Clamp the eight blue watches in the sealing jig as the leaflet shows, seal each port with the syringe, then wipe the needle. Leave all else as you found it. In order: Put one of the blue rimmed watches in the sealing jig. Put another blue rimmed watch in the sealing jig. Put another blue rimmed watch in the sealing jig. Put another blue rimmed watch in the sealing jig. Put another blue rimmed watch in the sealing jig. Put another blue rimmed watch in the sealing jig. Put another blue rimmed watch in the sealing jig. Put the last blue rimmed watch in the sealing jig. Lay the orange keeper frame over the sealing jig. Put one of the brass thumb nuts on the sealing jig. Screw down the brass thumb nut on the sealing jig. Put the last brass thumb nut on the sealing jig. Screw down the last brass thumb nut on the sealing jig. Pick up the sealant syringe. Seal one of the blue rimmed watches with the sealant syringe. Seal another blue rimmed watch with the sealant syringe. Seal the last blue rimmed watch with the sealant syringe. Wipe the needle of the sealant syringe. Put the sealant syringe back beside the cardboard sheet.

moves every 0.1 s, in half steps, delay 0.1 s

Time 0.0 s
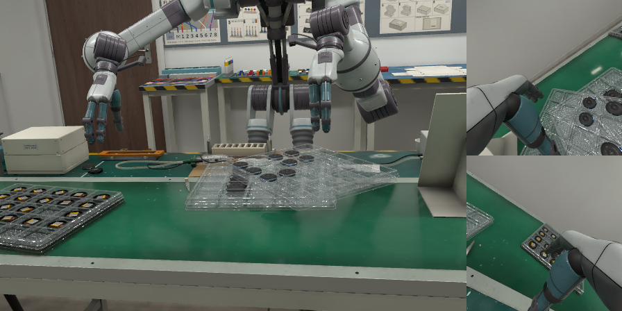C516 R402572583500600500480500402119t521486652i530630654m506630655e373526718 L545562542500600500520500598119t521514652i530370654m506370654e608573642

hold
B495500497
B483499489
B467499478
B453499469
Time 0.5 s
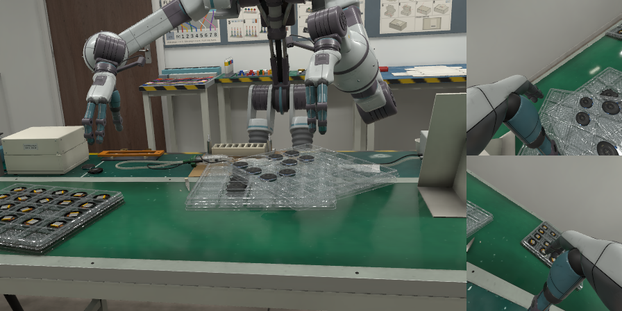C516 R400573588500600501478501402119t521486652i530630654m506630655e373526722 L542564545500600501522499598119t521514652i530370654m506370654e608573643

B445500464
B445500465
B453500470
B467499479
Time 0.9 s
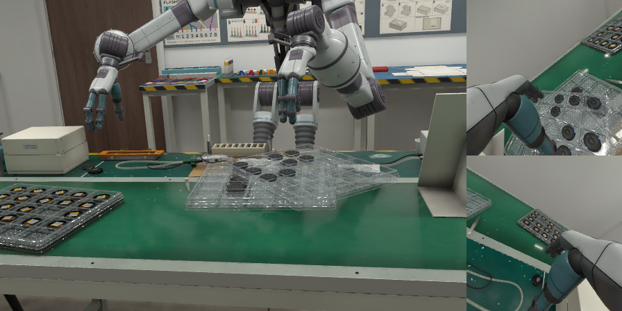C516 R392572626500600500469500405119t521486652i530630654m506630655e378526758 L529561569500600500531500595119t521514652i530370654m506370654e604573657

B484500489
hold
hold
hold
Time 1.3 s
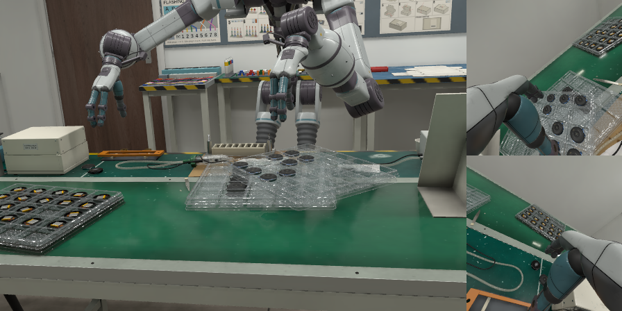C516 R390572635500600500466500406119t521486652i530630654m506630655e381526774 L526562574500600500534500594119t521514652i530370654m506370654e603573663

hold
hold
hold
hold
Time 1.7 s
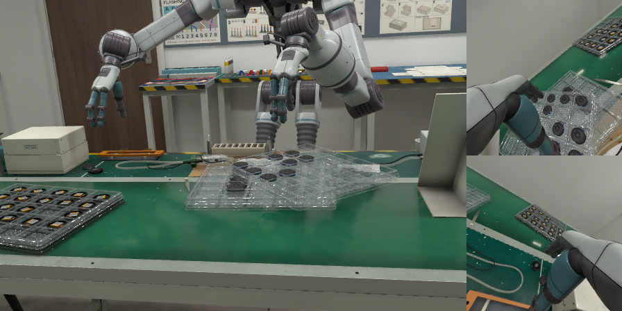C516 R390572635500600500466500406119t521486652i530630654m506630655e381526773 L526562574500600500534500594119t521514652i530370654m506370654e603573663

hold
hold
hold
R500496500 L500496500
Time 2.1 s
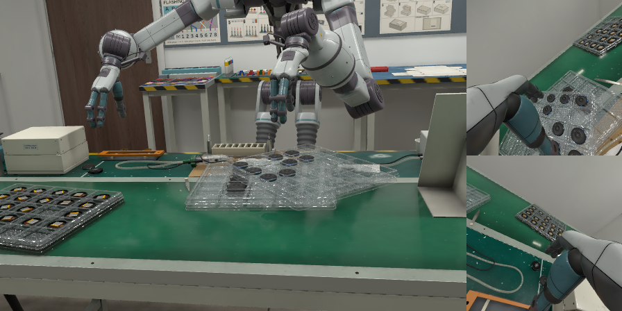C516 R390572635500600501466500406119t521486652i530630654m506630655e381526773 L526562574500600500534500594119t521514652i530370654m506370654e603573663

R500496500e497504499 L500496500e497506492
Re494510499 L500496500e495514486
R500500500e491516497 Le492526481
Re488518496 L499494498e489528473
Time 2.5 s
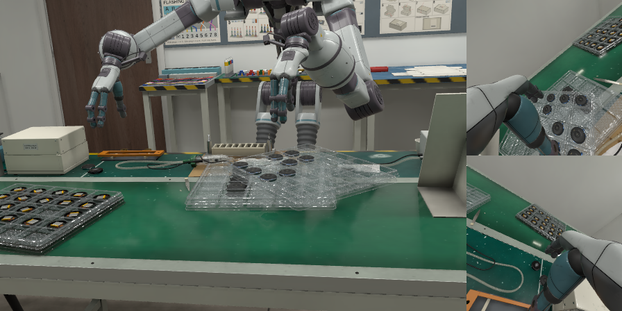C516 R390572635500600501466501406119t521486652i530630654m506630655e380527773 L526562574500600500534499594119t521514652i530370654m506370654e602574662

Re487522495 Le487532470
R500498500e487524495 Le486532469
R500500500e489524495 L499498498e487532470
Re489522495 L500500500e489528473
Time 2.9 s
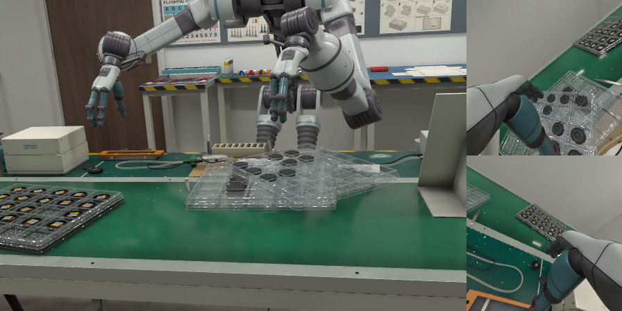C516 R390572635500600501466500406119t521486652i530630654m506630655e378531772 L526562574500600500534500594119t521514652i530370654m506370654e600581656

R500502500e492518496 L500502500e491522480
Re496514498 Le494514487
hold
hold
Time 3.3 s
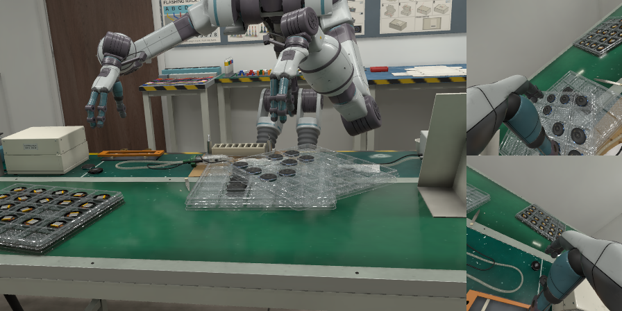C516 R390572635500600500466500406119t521486652i530630654m506630655e376535771 L526562574500600500534500594119t521514652i530370654m506370654e598585652

hold
hold
hold
hold
E512496
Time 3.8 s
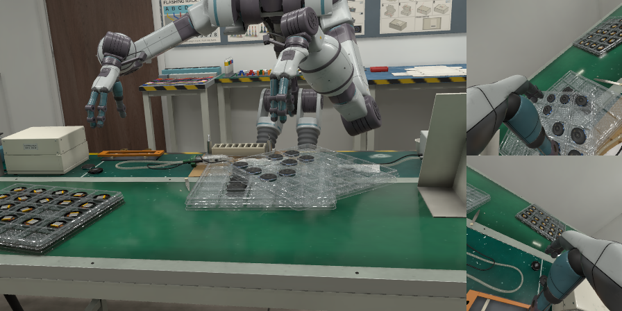C516 R390572635500600500466500406119t521486652i530630654m506630655e376535771 L526562574500600500534500594119t521514652i530370654m506370654e598585652

E538487
E567477
E584470
E578472
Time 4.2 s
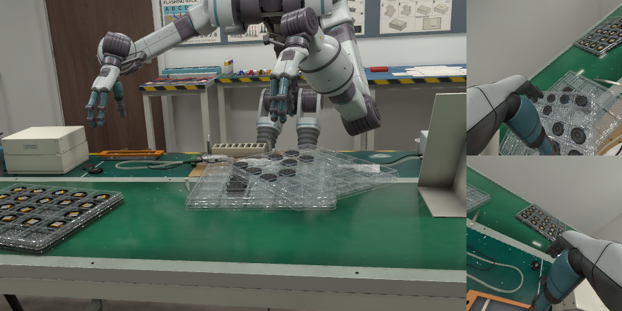C516 R390572635500600500466500406119t521486652i530630654m506630655e376535771 L526562574500600500534500594119t521514652i530370654m506370654e598585652

E552481
hold
hold
hold
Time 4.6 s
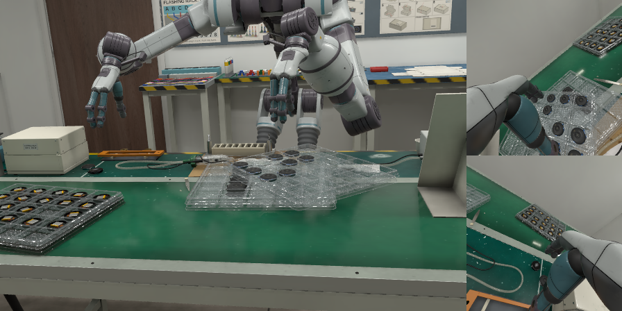C516 R390572635500600500466500406119t521486652i530630654m506630655e376535771 L526562574500600500534500594119t521514652i530370654m506370654e598585652

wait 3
Rt501500500i500501500
Rt525515503i501508497m500505500
Rt562551494i504527486m500517496
Rt573586472i506538476m500535490
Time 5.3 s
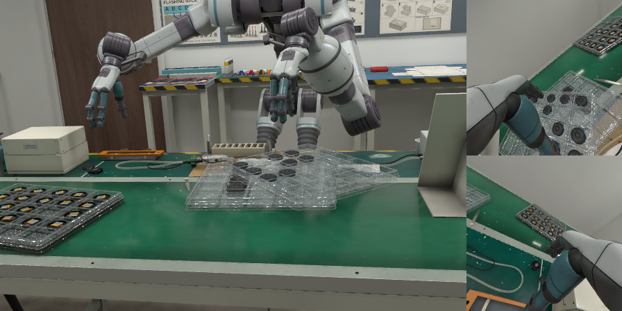C516 R390572635500600500466500406119t536494654i530634652m506633655e376535771 L526562574500600500534500594119t521514652i530370654m506370654e598585652

Rt542607448i506536473m501545480
Rt496593446i504520482m501534482
Rt475557466i502510490m500518486
Rt480524486i500502498m500507493
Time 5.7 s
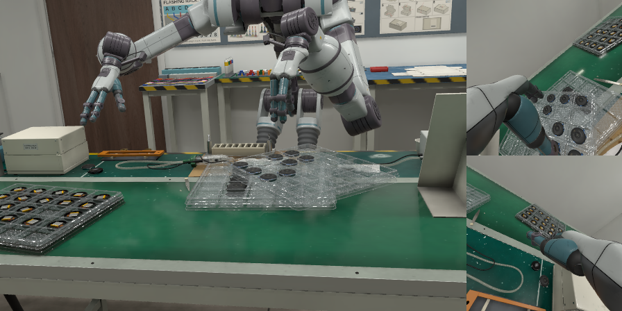C516 R390572635500600500466500406044t592612600i537671627m506681635e376536771 L526562574500600500534500594119t521514652i530370654m506370654e598585652

Rt494501502i495487511m499490507
Rt494482512i488449530m499444524
Rt484465516i489412530m500389502
Rt469451508i495411515m503389455
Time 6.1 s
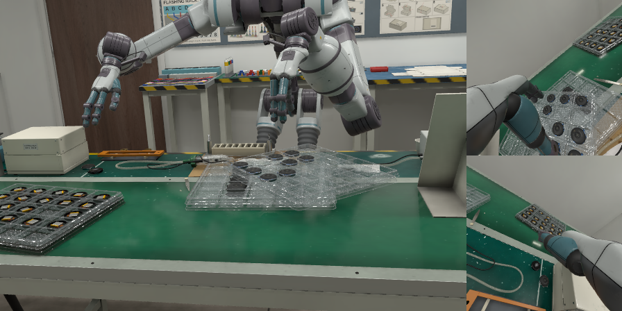C516 R390572635500600500466500406009t574614604i528641648m505647652e376536771 L526562574500600500534500594119t521514652i530370654m506370654e598585652

Rt460449493i500436499m503433444
Rt472466491m502480463
Rt486483494i501489497
Rt494497496i501494498m500499493
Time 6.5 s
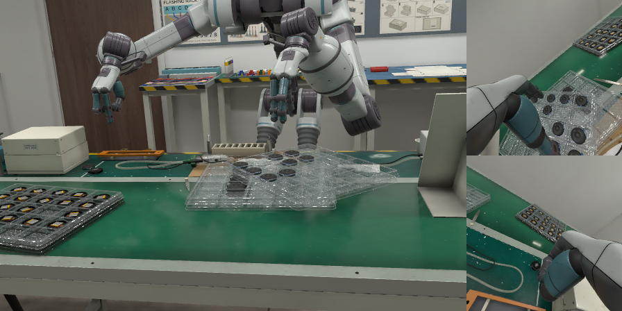C516 R390572635500600500466500406000t535557605i525565655m508555599e376535771 L526562574500600500534500594119t521514652i530370654m506370654e598585652

Rt498498498i501495498
Rt498498498i500498500 Li498500500m500510500
Ri499503501 Li496500500m500537493
Rt498499498i500500501 Li493500499m501564468
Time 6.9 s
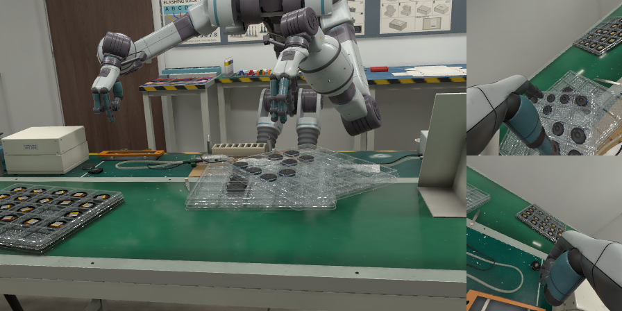C516 R390572635500600500466500406000t532555601i526560654m508554593e376535771 L526562574500600500534500594119t521514652i529370654m506376654e598585652

Ri500499500 Li494500499m502560450
Rt499500499 Lm503535449
hold
hold
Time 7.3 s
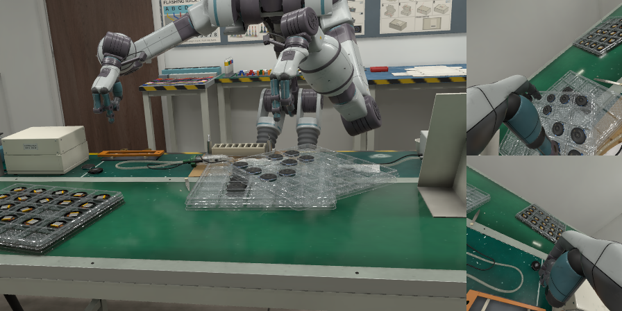C516 R390572635500600500466500406000t530554600i526561654m508554593e376535771 L526562574500600500534500594086t521514652i522371653m508444600e598585652

Lm500501496
hold
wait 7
L510512498505510505500t500498501i499509502
L522526496511524514500t500495501i499512502
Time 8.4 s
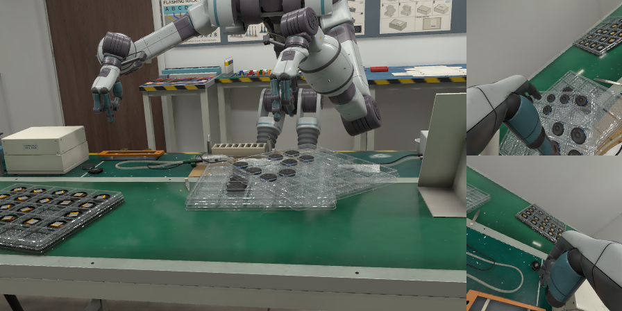C516 R390572635500600500466500406000t530554600i526561654m508554593e376536771 L526562574500600500534500594085t521514652i522371653m508446593e598585652

L541546491519542525500t500492501i500513501
L557558488527556533500t500489501i500511500
L566562484530564539500t500488501i500510500e540504514
L562556485530564539500i500510500
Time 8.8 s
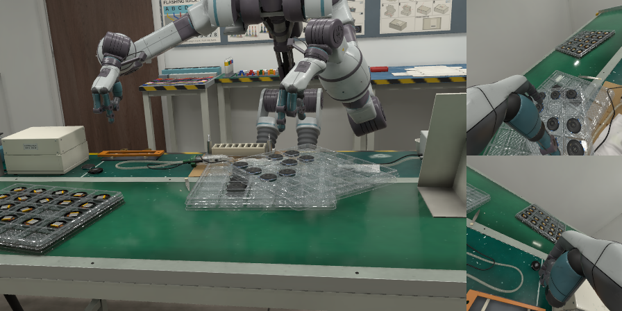C516 R390572635500600500466500406000t530554600i526561654m508554593e376535771 L533571573488598515559495581070t522506654i522386654m508446593e606587657

L548552486525552532500t500495498i500511500e534484487
L532548489517536523500t500494499i500511500e542478485
L520540496511520512500t500492499i500511500e530488496
L508528500t500490500i500506500e513500503
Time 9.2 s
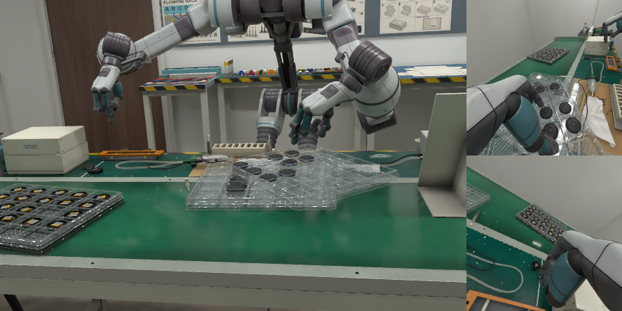C516 R390572635500600500466500406000t530554600i526561654m508554593e376536771 L542582572477590538585499553052t522495653i521400654m508446593e613585655

L500514500t500489500i500505500
Lt500489500i501504500
Lt499489500i500504500
L502500500t500497500i500504500
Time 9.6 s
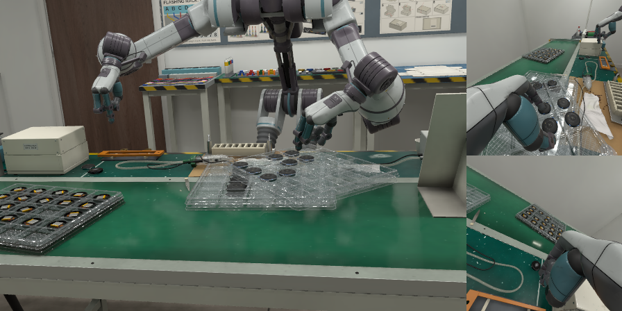C516 R390572635500600500466500406000t530554600i526561654m508554593e376536771 L543585572477588541587500550036t522483653i522407654m508446593e614585655

Lt501488499i502515498m500500497
Lt500500501i500500501m500500501
Lt500498500i500497500m500500501
hold
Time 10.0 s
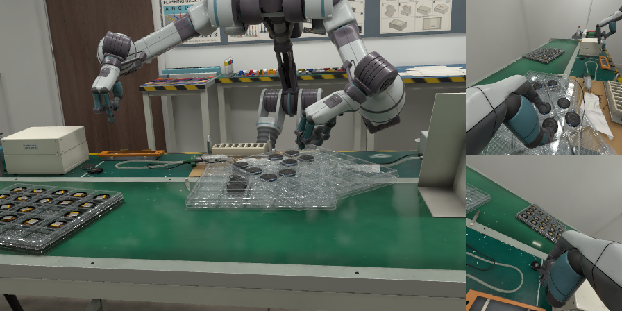C516 R390572635500600500466500406000t530554600i526561654m508554593e376536771 L543585572477588541587500550021t522473653i523417654m508446591e615585655

R504502497 Li499497500
R511506494500502498500
R520512490502506498500e505514485
R528518486501508496500e505518476
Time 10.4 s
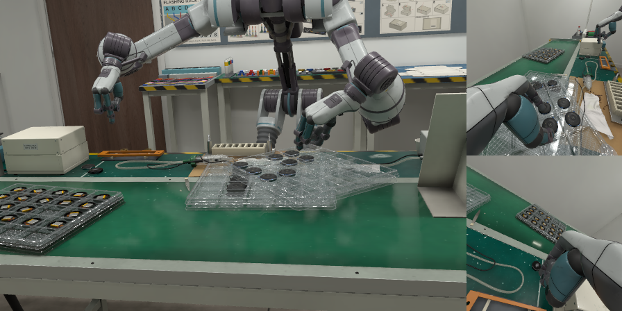C516 R391573634500600500466500406000t530554600i526561654m508554593e377537770 L543585572477588541587500550027t522475653i522409655m508446593e615585655

R537520480501508496500e508524470
R546524474501510494500e513532463
R555520468499512494500e517536454
R564524464501514494500e517538445
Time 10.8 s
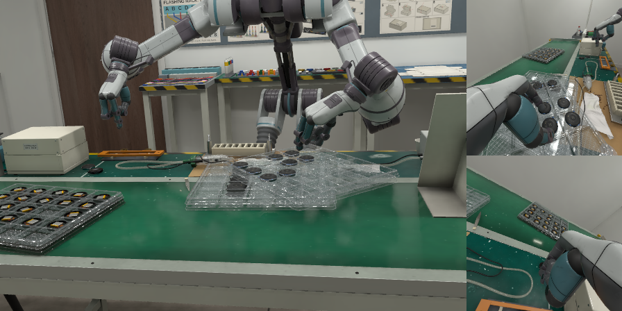C516 R398577630504600501460502408000t530554600i526561654m508554593e378542764 L543585572477588541587500550027t522475653i522409655m508446593e615584655

R573522460499516494500e520540437
R582516454499516494500e524540428
R592514450497516496500e528540421
R599510447495516497500e533536413
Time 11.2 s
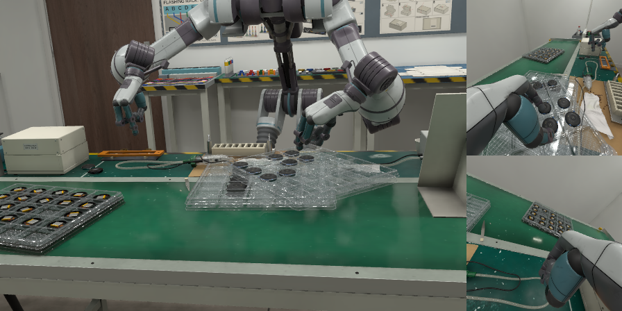C516 R414581622509600500450504413000t530554600i526561654m508554593e383550752 L543585572477588541587500550027t522475653i522409655m508446593e615585655

R602514448496514499500e537538415
R602514450494512501500e543538413
R606514451494510501500e549536412
R611508453492510502500e553534411
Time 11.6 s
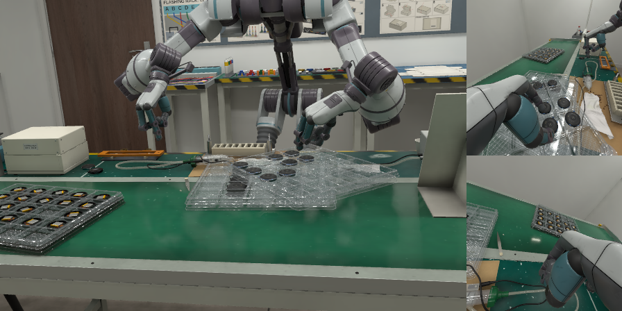C516 R434584611509599496441502419000t530554600i526561654m508554593e390558734 L543585572477588541587500550027t522475653i522409655m508446593e615585655

R615500454491510504500e559528408
R617498455489510506500e563526409
R616498460489506506500e566524415
R614502468489504506500e570526424
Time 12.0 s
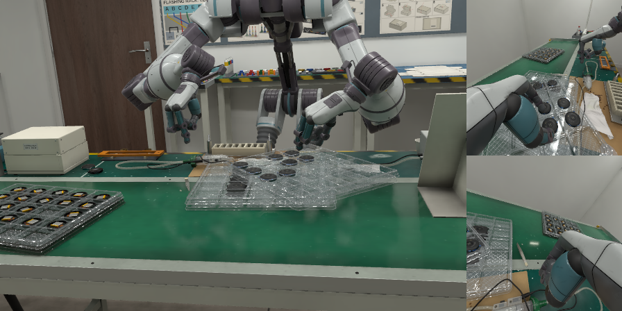C516 R461584600506599488435494424000t530554600i526561654m508554593e406565711 L543585572477588541587500550027t522475653i522409655m508446593e615584655

R613498473489504506500e573524428
R614492476489504506500e574520432
R612488479487502507500e574516434
R609482482485502505500e571512440
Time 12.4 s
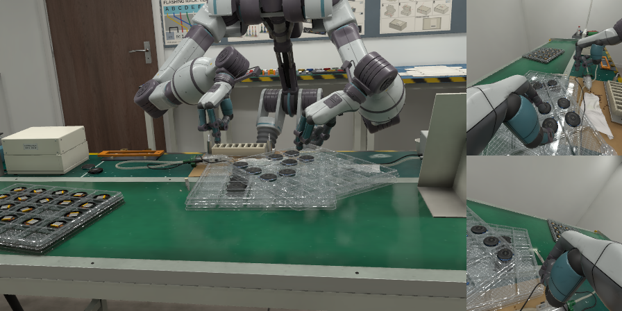C516 R481584594501598481434487426000t530554600i526561654m508554593e417569700 L543585572477588541587500550027t522475653i522409655m508446593e615584655

R604482489487502505500e570508445
R598476492487502505500e567504449
R593476495484502503500e564502454
R585476499484502503500e559502459
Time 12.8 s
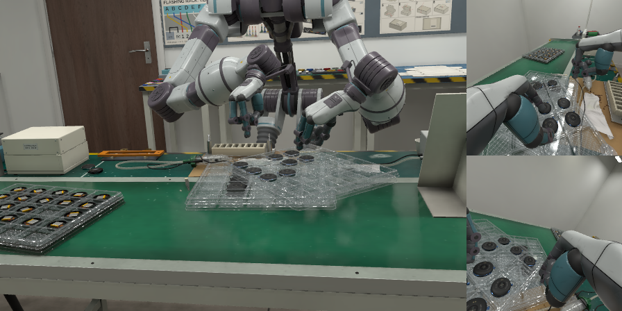C516 R503580591497596471433477429000t530554600i526561654m508554593e432571688 L543585572477588541587500550027t522475653i522409655m508446593e615584655

R576476501486500503500e554500464
R567476500488500502500e547498470
R558478502490500500500e541496473
R548482504492500500500e534498479
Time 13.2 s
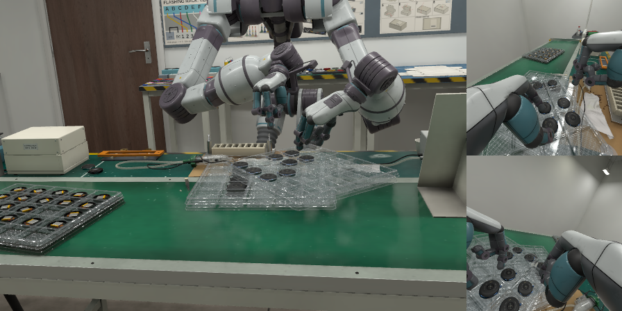C516 R519574590495592461433468433000t530554600i526561654m508554593e443571680 L543585572477588541587500550027t522475653i522409655m508446593e615585655

R537486502492500500500e527498484
R527490503
R515494501498500500500
R506498501
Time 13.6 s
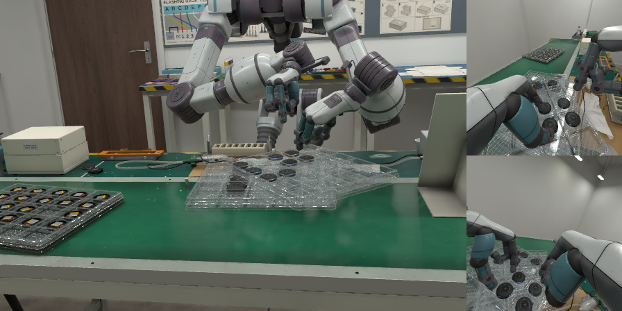C516 R527571591495590456433464435000t530554600i526561654m508554593e449570677 L543585572477588541587500550027t522475653i522409655m508446593e615585655

hold
hold
R500518500
R500540500
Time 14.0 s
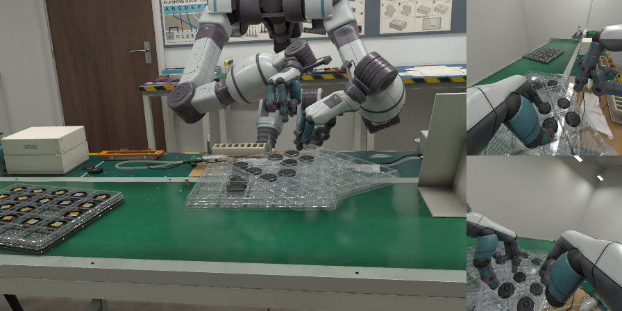C516 R528571591495590456433464435000t530554600i526561654m508554593e450570676 L543585572477588541587500550027t522475653i522409655m508446593e615585655

R500566500e495520526
R500576500e494520528
R498566500498500500500e495518524
R498544502e497514517
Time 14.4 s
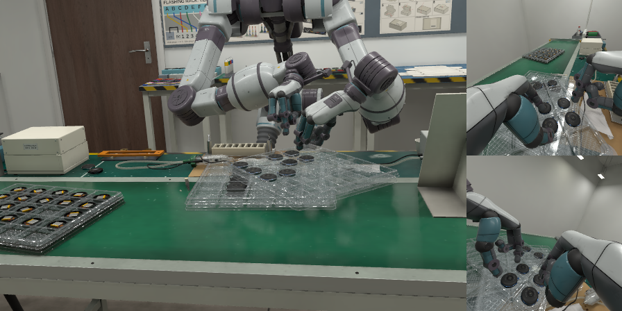C516 R528582591494590456433464435000t530554600i526561654m508554593e449574681 L543585572477588541587500550027t522475653i522409655m508446593e615584655

R500520500e497506507
hold
hold
hold
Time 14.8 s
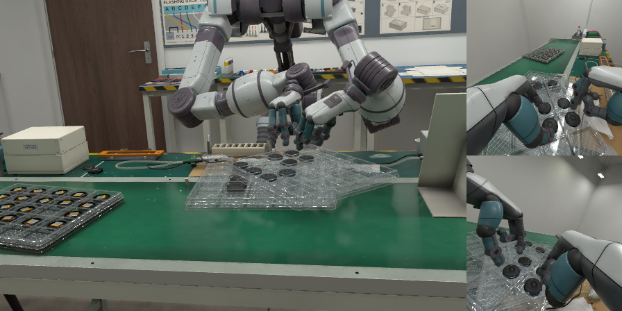C516 R528588591494589456433464435000t530554600i526561654m508554593e449576683 L543585572477588541587500550027t522475653i522409655m508446593e615585655

R504502501
R509504504
R518506507
R522508508
R520508506
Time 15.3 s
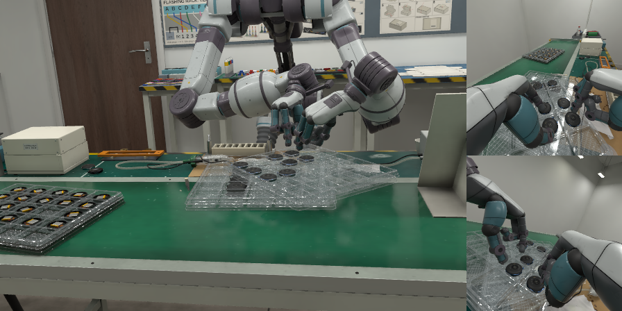C516 R531589592495589456433464435000t530554600i526561654m508554593e450576683 L543585572477588541587500550027t522475653i522409655m508446593e615585655

R513506505
R507502503
hold
hold
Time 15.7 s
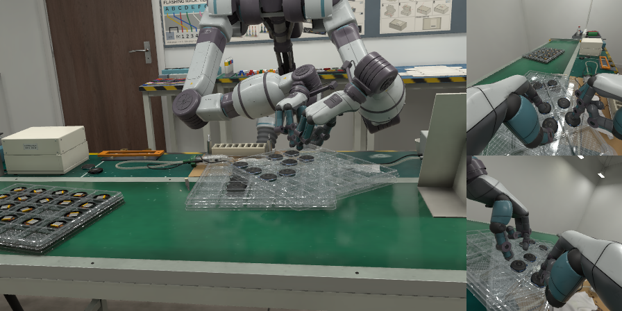C516 R533590593494589456433464435000t530554600i526561654m508554593e453577683 L543585572477588541587500550027t522475653i522409655m508446593e615585655

R500502500
R500504500
R500506500
R500506500
R500506500
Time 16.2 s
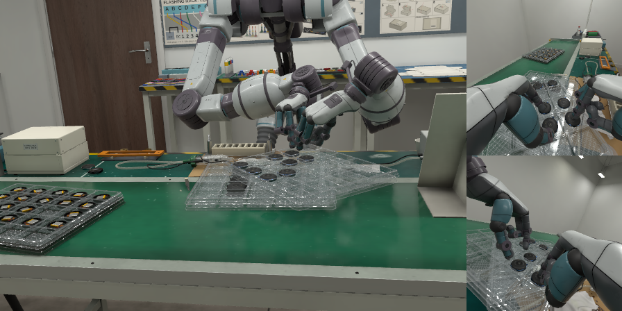C516 R533591593494589456433464435000t530554600i526561654m508554593e453577683 L543585572477588541587500550027t522475653i522409655m508446593e615585655

R500508500
R500508500
R500508500
R500506500
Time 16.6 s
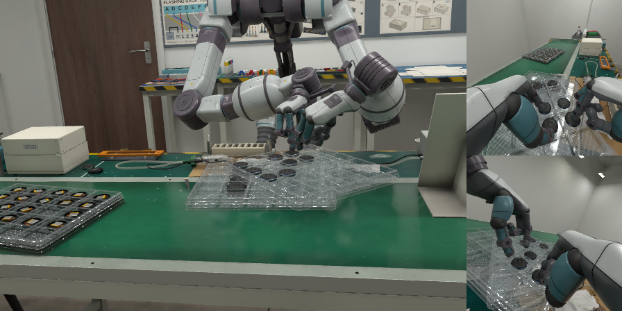C516 R533593593494589456433464435000t530554600i526561654m508554593e453578684 L543585572477588541587500550027t522475653i522409655m508446593e615585655

R500506500
R500508500e500498498
R500500500
hold
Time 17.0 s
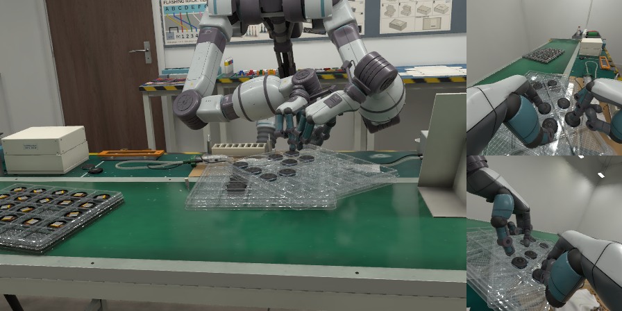C516 R533593593494589455433463435000t530554600i526561654m508554593e453578684 L543585572477588541587500550027t522475653i522409655m508446593e615585655

R500500498i500498499
hold
hold
Ri500498499
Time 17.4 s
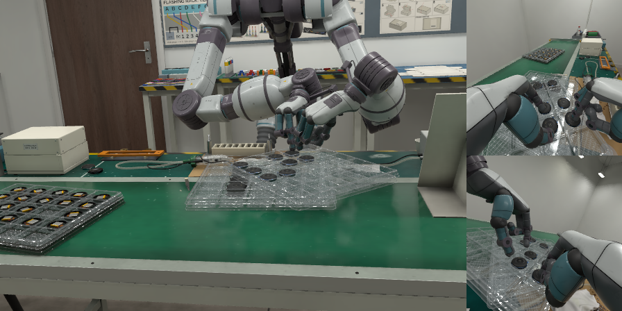C516 R533593593494589456433464435000t530555600i526560653m508554593e453578684 L543585572477588541587500550027t522475653i522409655m508446593e615585655

Ri500499500
L500502500
R500498500i500498500 L497506505
R496494499i500499500 L496510509
R484490501 L492514512
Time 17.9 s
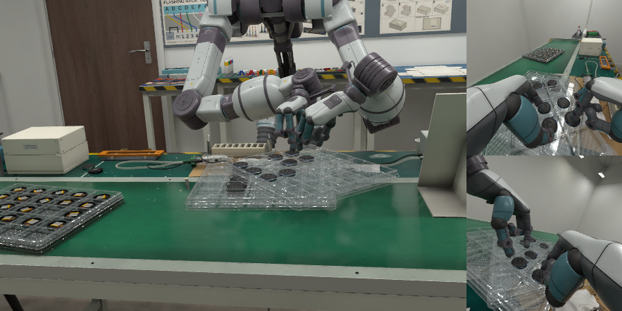C516 R533592593494589456433464435000t530555600i526559653m508554593e453578684 L543586572477588541587500550027t522475653i522409655m508446593e615585656

R474492503502502500500i500501500 L492514512
R472496504 L494510509
R478498501500500500500
R488498500i500501500
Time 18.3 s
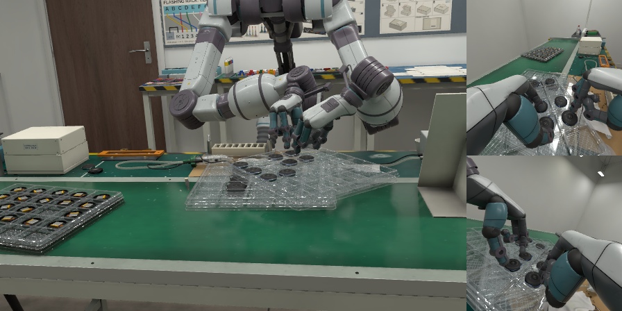C516 R528591593494590457433464435000t530554600i526559653m508554593e450578685 L542588574477588541587500550027t522475653i522409655m508446593e614586658

L500502500
hold
hold
hold
L500502500
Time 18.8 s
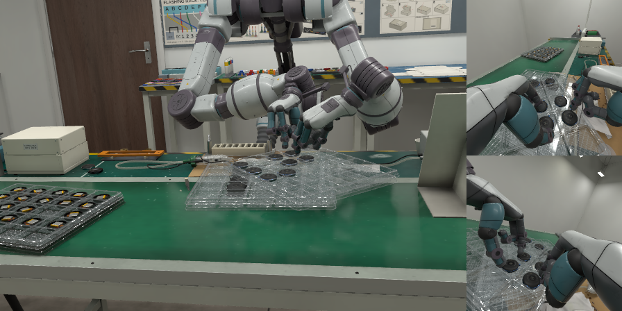C516 R527591593494590456433464435000t530554600i526559653m508554593e448578686 L542589574477588541587500550027t522475653i522409655m508446593e615587658

L500506500
L500508500
L500508500
L500508500
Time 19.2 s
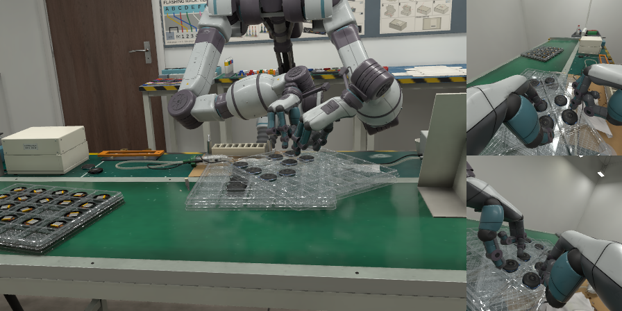C516 R527591593494590456433464435000t530554600i526559653m508554593e448578685 L542590574477588541587500550027t522475653i522409655m508446593e615587659

L500510500
L500510500
L500510500
L500510500
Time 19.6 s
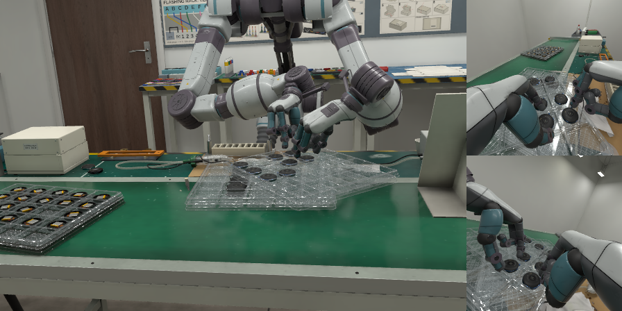C516 R527591593494590456433464435000t530554600i526559653m508554593e448578685 L542592574477588541587500550027t522475653i522409655m508446593e615587659

L500500500
hold
hold
hold
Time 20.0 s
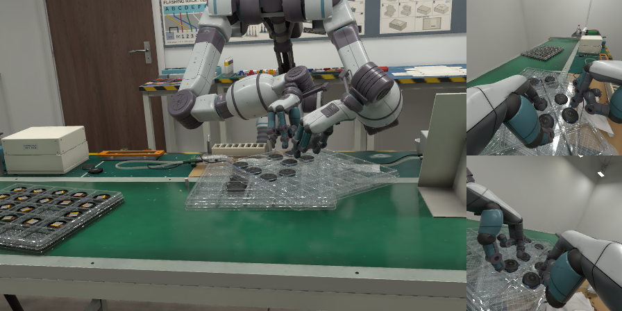C516 R527591593494590456433464435000t530554600i526559653m508554593e448578685 L542592574477588541587500550027t522475653i522409655m508446593e615587659

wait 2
R496504499 L500502500i500501500
R494510499 L500504500
R494514499
R500514500
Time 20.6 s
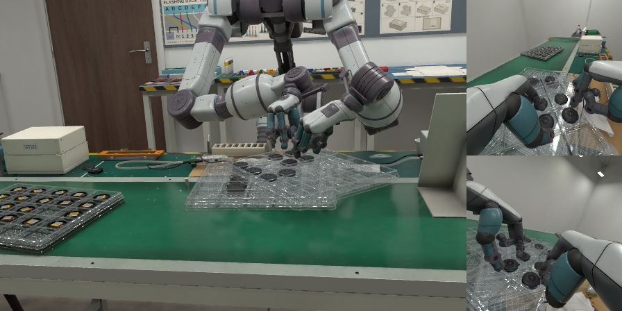C516 R527592593494590456433464435000t530554600i526559653m508554593e448578686 L542592574477588541587500550027t522475653i522409655m508446593e615587659

R506508499
R510504498
R508500498 Lt499500501
R506502499
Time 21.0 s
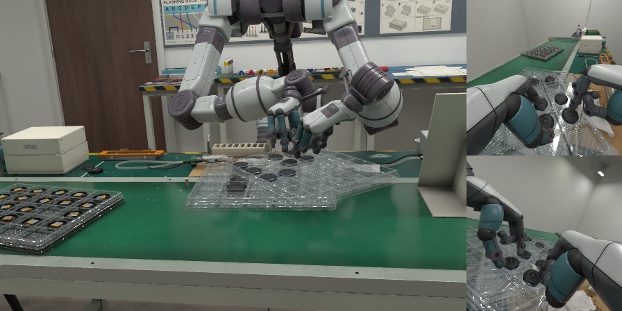C516 R527593593494590456433464435000t530554600i526559653m508554593e448579686 L542592574476588540587500550027t522475653i522409655m508446593e615587659

R500500498
R494502499
R494504499i499502501
R498506500i500501501
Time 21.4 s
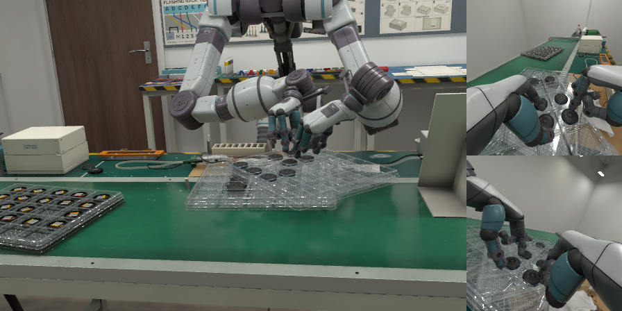C516 R528594593494590456433464435000t530554600i526559653m508554593e449579687 L542592574477588541587500550027t522474654i522409655m508446593e615587659

R500504502
R498504502i500499500 Lt499500499i500501499
R499502504i500501500
Ri499501500
